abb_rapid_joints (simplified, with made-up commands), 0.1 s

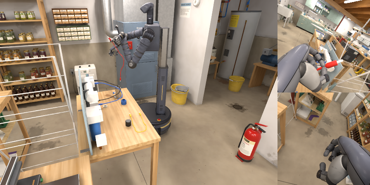R joints 71 29 -83 120 40 -80 80, 469 4 271, -4 13 -99, 97 23 0, 8, tips 18 30 106, 18 64 108, 6 43 74, -10 41 66, -21 40 60. L joints 27 2 -20 135 -88 -110 91, 424 345 496, 72 62 -32, 60 -78 -18, 0, tips 18 -38 106, 19 -52 108, 7 -45 63, -10 -43 56, -22 -42 51. Torso joints 791. Base. Camera 120 1928 766, 3 -89 -45, -100 -3 -1
T_ROB_R: MoveAbsJ [70.8,29.1,-83.1,119.9,40.0,-80.2,79.7], v10, fine, tool0;
T_ROB_R: g_MoveTo 8.1;
T_ROB_R: Set_thumb [17.6,30.3,106.1];
T_ROB_R: Set_index [17.7,63.7,107.6];
T_ROB_R: Set_middle [6.2,43.1,74.0];
T_ROB_R: Set_ring [-9.7,40.5,66.1];
T_ROB_R: Set_little [-21.1,39.6,59.6];
T_ROB_L: MoveAbsJ [27.0,1.9,-20.2,134.8,-88.0,-109.5,90.8], v10, fine, tool0;
T_ROB_L: g_MoveTo 0.0;
T_ROB_L: Set_thumb [18.2,-37.8,106.4];
T_ROB_L: Set_index [19.1,-52.4,108.4];
T_ROB_L: Set_middle [6.9,-44.9,62.5];
T_ROB_L: Set_ring [-10.0,-42.9,55.8];
T_ROB_L: Set_little [-22.0,-42.1,50.7];
Set_torso [791.2];
Set_base [0.0,0.0,0.0];

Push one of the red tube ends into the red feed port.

T_ROB_R: MoveAbsJ [70.8,28.9,-83.1,119.8,39.9,-80.3,79.7], v20, fine, tool0;
T_ROB_R: g_MoveTo 8.2;
T_ROB_R: Set_thumb [17.5,30.3,106.1];
T_ROB_R: Set_index [17.6,63.3,107.6];
T_ROB_R: Set_middle [6.6,43.5,73.5];
T_ROB_R: Set_ring [-9.8,40.7,65.3];
T_ROB_R: Set_little [-20.9,39.6,59.7];
T_ROB_L: MoveAbsJ [27.5,-1.0,-29.4,137.6,-102.5,-111.4,82.7], v400, fine, tool0;
T_ROB_L: Set_thumb [21.1,-60.4,90.4];
T_ROB_L: Set_index [24.0,-31.3,90.5];
T_ROB_L: Set_ring [-10.2,-43.2,55.8];
T_ROB_L: Set_little [-21.7,-42.1,50.6];
